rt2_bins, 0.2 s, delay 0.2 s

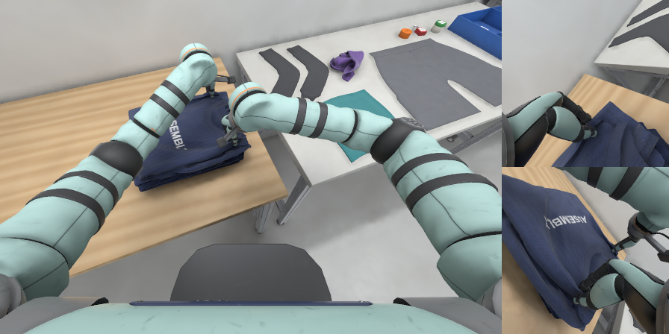R 472 53 888, -9 -4 -100, 84 53 -10, 0, tips 13 30 105, 18 43 106, 3 42 106. L 679 138 889, 7 2 -100, -98 -21 -7, 0, tips 13 -30 106, 18 -43 106, 2 -42 107. Base. Head 0 53. Camera 143 1 1329, 48 0 -88, 0 -100 0

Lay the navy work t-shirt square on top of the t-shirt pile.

0 128 128 128 128 128 128 181 127 107 133 129 146 131 128 139 129 128 128 128 128 128 128 179 126 149 133 129 111 131 127 116 130 128 128 128 128 128
